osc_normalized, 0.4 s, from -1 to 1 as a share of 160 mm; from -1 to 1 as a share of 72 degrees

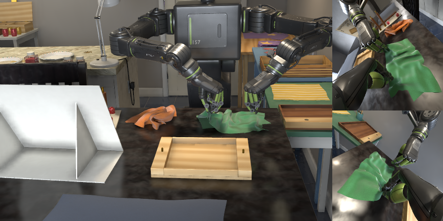R 510 29 981, 0 0 -100, -4 100 0, 0, tips 14 38 124, 24 46 124, 5 47 123, -10 42 56, -22 42 51. L 500 176 978, 1 1 -100, -28 96 0, 0, tips 15 -48 123, 24 -47 125, 6 -47 125, -10 -43 56, -22 -42 51. Base. Camera 1840 70 1482, -93 -14 -35, -13 99 -4

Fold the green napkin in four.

[-0.024, -0.019, 0.117, 0.000, -0.001, -0.023, 1.00, 0.000, 0.000, 0.000, 0.000, 0.000, 0.000, 0.000, 0.000, 0.000, 0.000, 0.000, 0.000, 0.000, 0.000, 0.000, -0.013, 0.015, 0.110, -0.001, 0.000, -0.006, 1.00, 0.001, 0.044, 0.026, 0.011, -0.029, 0.014, -0.003, -0.025, 0.014, 0.001, 0.002, 0.007, 0.000, 0.000, 0.005, 0.000, 0.000, 0.000]
